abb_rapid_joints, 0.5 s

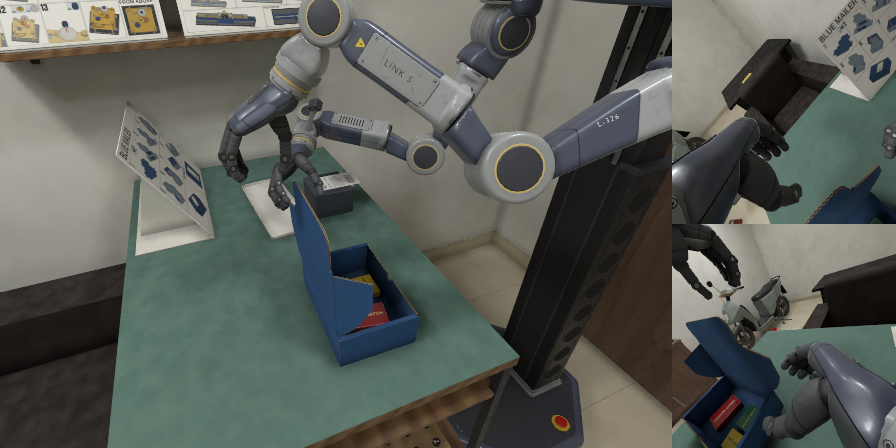R joints 14 31 22 69 57 -95 -16, 546 -211 969, -11 85 -52, 99 16 5, 68, tips 15 5 124, 21 88 125, 4 88 125, -12 89 121, -27 90 109. L joints -16 73 -24 54 14 -87 18, 646 -71 1120, 0 0 -100, -96 30 0, 47, tips 15 -16 125, 21 -78 126, 4 -78 125, -13 -79 121, -28 -81 109. Torso joints 644. Base. Camera 732 482 1387, -29 -77 -57, -93 37 -2
T_ROB_R: MoveAbsJ [14.5,31.0,21.9,69.4,56.6,-94.7,-15.7], vmax, fine, tool0;
T_ROB_R: g_MoveTo 67.9;
T_ROB_R: Set_thumb [14.7,5.4,124.4];
T_ROB_R: Set_index [21.1,88.5,125.2];
T_ROB_R: Set_middle [3.6,88.1,125.4];
T_ROB_R: Set_ring [-12.2,89.1,121.3];
T_ROB_R: Set_little [-27.1,90.3,108.7];
T_ROB_L: MoveAbsJ [-16.1,72.6,-24.4,53.7,14.5,-86.7,18.4], vmax, fine, tool0;
T_ROB_L: g_MoveTo 47.3;
T_ROB_L: Set_thumb [15.1,-15.8,124.7];
T_ROB_L: Set_index [20.9,-78.0,125.5];
T_ROB_L: Set_middle [3.8,-78.2,125.5];
T_ROB_L: Set_ring [-12.9,-79.4,121.4];
T_ROB_L: Set_little [-27.6,-80.9,109.1];
Set_torso [644.1];
Set_base [0.0,0.0,0.0];

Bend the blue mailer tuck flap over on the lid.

T_ROB_R: MoveAbsJ [6.5,23.4,29.0,73.8,64.7,-76.2,-1.5], vmax, fine, tool0;
T_ROB_R: g_MoveTo 68.7;
T_ROB_R: Set_thumb [14.5,5.1,124.3];
T_ROB_R: Set_index [20.6,88.8,125.2];
T_ROB_R: Set_middle [3.6,88.2,125.4];
T_ROB_R: Set_ring [-12.1,89.0,121.3];
T_ROB_R: Set_little [-27.0,89.8,108.4];
T_ROB_L: MoveAbsJ [-16.1,72.7,-24.4,53.6,14.5,-86.7,18.4], vmax, fine, tool0;
T_ROB_L: g_MoveTo 47.6;
T_ROB_L: Set_thumb [14.9,-15.5,124.7];
T_ROB_L: Set_index [20.9,-77.9,125.5];
T_ROB_L: Set_middle [3.6,-78.1,125.2];
T_ROB_L: Set_ring [-12.9,-79.2,121.4];
T_ROB_L: Set_little [-27.1,-80.9,109.1];
